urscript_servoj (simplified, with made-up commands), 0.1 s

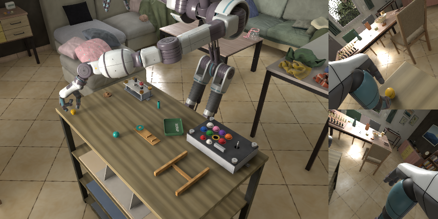R joints 115 98 -62 138 -97 99 -119, 419 -459 1312, -1 0 -100, 90 -44 -1, 119, tips 21 -14 152, 30 130 154, 6 130 155. L joints 101 1 -101 41 73 -45 36, 978 -119 951, 0 0 -100, -97 25 0, 22, tips 21 -28 153, 22 -88 155, 9 -54 93. Torso joints 518. Base. Camera 1390 1165 1862, -52 -61 -60, -76 65 0
right: servoj([2.0120, 1.7068, -1.0785, 2.4055, -1.7002, 1.7264, -2.0700])
right: rq_move(0)
right: set_thumb([0.021, -0.014, 0.152])
right: set_index([0.030, 0.130, 0.154])
right: set_middle([0.006, 0.130, 0.155])
left: servoj([1.7599, 0.0132, -1.7671, 0.7099, 1.2711, -0.7890, 0.6336])
left: rq_move(207)
left: set_thumb([0.021, -0.028, 0.153])
left: set_index([0.022, -0.088, 0.155])
left: set_middle([0.009, -0.054, 0.093])
set_torso([0.518])
set_base([0.000, 0.000, 0.0000])

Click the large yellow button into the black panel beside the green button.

right: servoj([2.0117, 1.7075, -1.0789, 2.4049, -1.7005, 1.7256, -2.0710])
left: servoj([1.7570, 0.0105, -1.7694, 0.7144, 1.2630, -0.7883, 0.6451])
left: rq_move(208)
left: set_thumb([0.021, -0.029, 0.153])
left: set_middle([0.009, -0.054, 0.092])
set_base([0.000, 0.000, -0.0001])
